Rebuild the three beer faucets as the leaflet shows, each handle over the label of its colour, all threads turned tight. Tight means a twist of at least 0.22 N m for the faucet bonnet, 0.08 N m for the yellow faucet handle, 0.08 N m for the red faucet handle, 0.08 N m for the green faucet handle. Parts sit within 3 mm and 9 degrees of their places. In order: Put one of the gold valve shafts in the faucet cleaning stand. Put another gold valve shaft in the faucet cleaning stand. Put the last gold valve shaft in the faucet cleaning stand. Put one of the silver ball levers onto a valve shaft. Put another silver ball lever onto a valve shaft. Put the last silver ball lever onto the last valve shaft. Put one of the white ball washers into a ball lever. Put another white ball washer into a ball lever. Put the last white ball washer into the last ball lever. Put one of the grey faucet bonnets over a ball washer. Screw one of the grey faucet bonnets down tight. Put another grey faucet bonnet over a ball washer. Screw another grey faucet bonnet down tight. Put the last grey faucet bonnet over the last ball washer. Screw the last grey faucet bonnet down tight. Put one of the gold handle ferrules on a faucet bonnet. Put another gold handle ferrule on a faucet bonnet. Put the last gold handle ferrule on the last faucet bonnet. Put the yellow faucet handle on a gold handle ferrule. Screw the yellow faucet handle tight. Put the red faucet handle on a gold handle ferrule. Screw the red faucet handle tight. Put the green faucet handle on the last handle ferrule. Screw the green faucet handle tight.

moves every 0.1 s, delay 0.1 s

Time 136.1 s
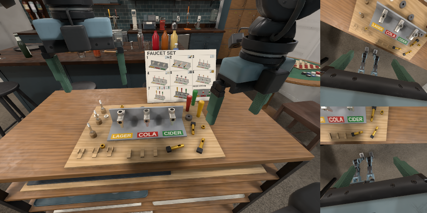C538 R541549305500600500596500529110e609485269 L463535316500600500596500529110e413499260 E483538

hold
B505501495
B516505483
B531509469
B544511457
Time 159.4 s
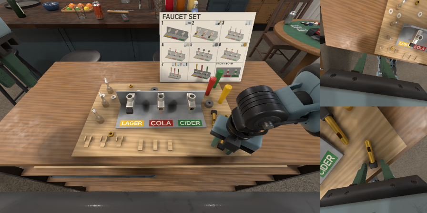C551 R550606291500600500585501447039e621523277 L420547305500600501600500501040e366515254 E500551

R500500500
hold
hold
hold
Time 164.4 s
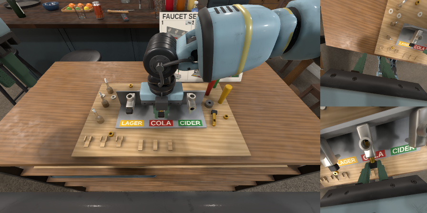C551 R500590313499600500600501501021e574517299 L420547305500600501600500501040e366515254 E500551

R500500505
R501500505
R501500506
R500500506
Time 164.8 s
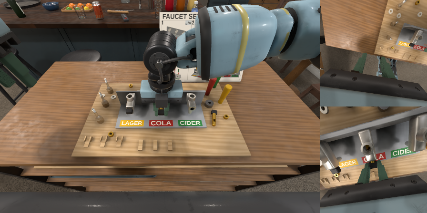C551 R500590315499600500600501501021e574517299 L420547305500600501600500501040e366515254 E500551

R500500504
hold
hold
hold
R500500501500500500500
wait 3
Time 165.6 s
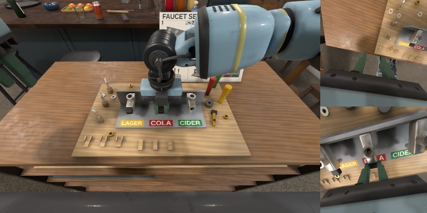C551 R500590317499600499600501501021e573518299 L420547305500600501600500501040e366515254 E500551

R500500501500500500515
hold
hold
hold
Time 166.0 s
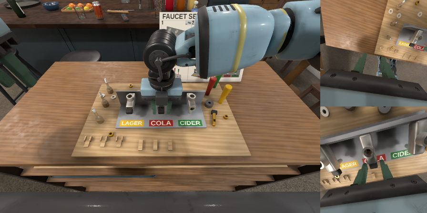C551 R500590317499600499600501501036e573518299 L420547305500600501600500501040e366515254 E500551

R500497499
R500488500501500500500
R502479501501501500500
R506473502
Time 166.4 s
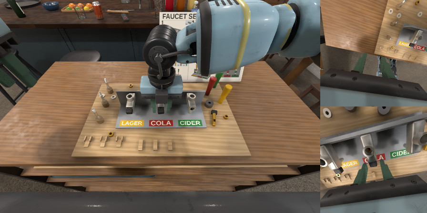C551 R500586317499600500600501501036e574517299 L420547305500600501600500501040e366515254 E500551

R511473502500502500503
R515482503500503500500
R521493504500503500500
R534497507500505500500e528498492
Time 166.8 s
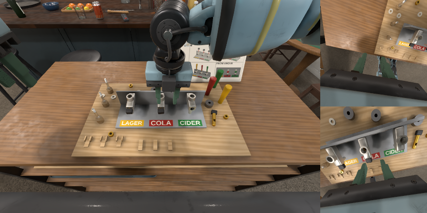C551 R505577318499600501600501498039e578512297 L420547305500600501600500501040e366515254 E500551

R546497510500507500500e537496487
R554498511500508500500
R557500511500509499500
R558504511500509499500
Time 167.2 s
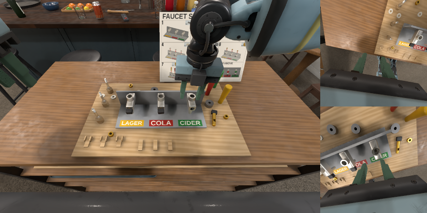C551 R527576322499600501599501487039e594512291 L420547305500600501600500501040e366515254 E500551

R555509511500508500500
R549518510500507500500e531511483
R540526508500506499500
R526532505500504499500
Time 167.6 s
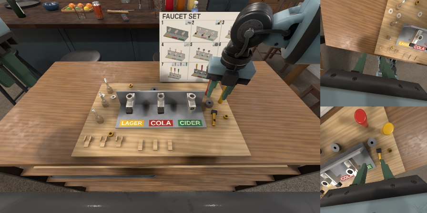C551 R547580327499600501597501476039e611516283 L420547305500600501600500501040e366515254 E500551

R514535503
R505527502500501500500
R501516500
R500507500
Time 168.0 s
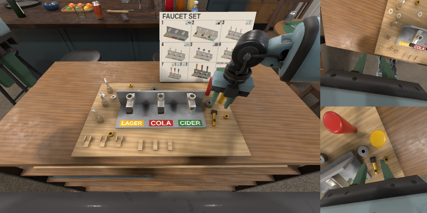C551 R555595328500600500596501472039e615523282 L420547305500600501600500501040e366515254 E500551

hold
hold
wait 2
R498507500
R498515500500499500500
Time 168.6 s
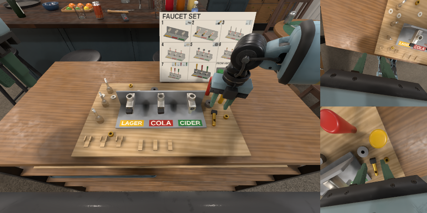C551 R555596328500600501596501472039e615524283 L420547305500600501600500501040e366515254 E500551

R498518500
R499517501e496503504
R500514500e497504503
R500510500e500504501
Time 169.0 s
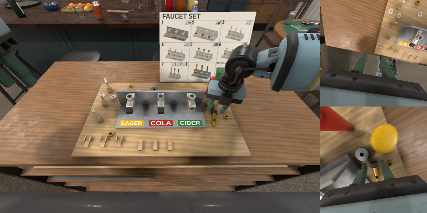C551 R554603328500600501596500473039e614527284 L420547305500600501600500501040e366515254 E500551

R500506500
hold
hold
hold
hold
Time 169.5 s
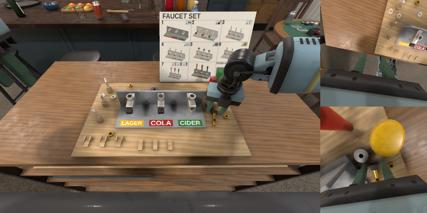C551 R554605328500600501596501473039e614528284 L420547305500600501600500501040e366515254 E500551

R500500500500500500461
hold
hold
hold
hold
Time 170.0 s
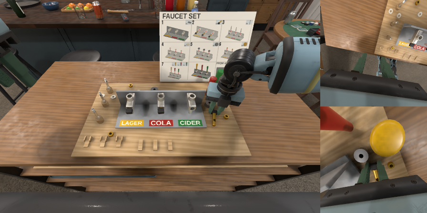C551 R554605328500600501596501473021e614528285 L420547305500600501600500501040e366515254 E500551

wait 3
R500495500
R500485500
R498476498500506500500
R495471494499515500500
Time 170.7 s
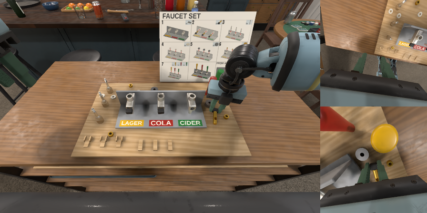C551 R554601328500600501596501471021e614526284 L420547305500600501600500501040e366515254 E500551

R492472491500525500500
R488475489500535500500e496483498
R487477487500540500500e493481499
R486478486500541500500e494482498
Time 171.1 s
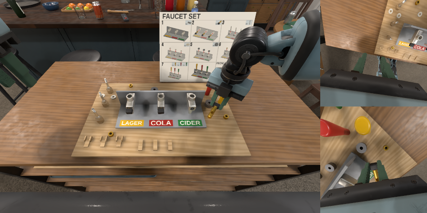C551 R550589324500600501575501434021e614521283 L420547305500600501600500501040e366516254 E500551

R487482486500542500500e495485498
R486484486500544500500e494486499
R486489486500544500500e493485499
R486495485500544500500e492487500
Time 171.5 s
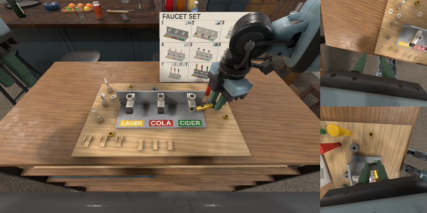C551 R544582318500600500519500402021e611513282 L420547305500600501600500501040e366515254 E500551

R485497486500545500500e492487500
R486498486500545500500e490486500
R486498485501544500500
R486498485501544500500
